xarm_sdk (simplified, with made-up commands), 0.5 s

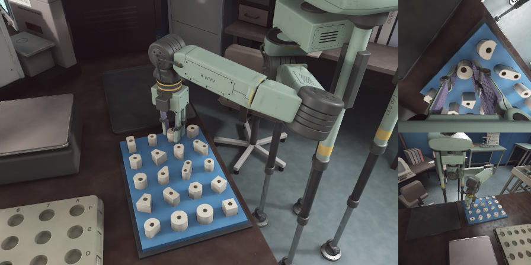R 599 72 53, 0 -1 -100, -70 71 -1, 30. Base. Camera 753 801 659, -23 -73 -64, -95 31 0
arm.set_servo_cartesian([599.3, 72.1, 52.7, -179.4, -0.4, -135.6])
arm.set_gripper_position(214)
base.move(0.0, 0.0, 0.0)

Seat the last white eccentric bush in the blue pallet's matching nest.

arm.set_servo_cartesian([599.3, 72.1, 47.7, -179.5, -0.4, -135.6])
arm.set_gripper_position(160)
base.move(0.0, -0.1, 0.0)
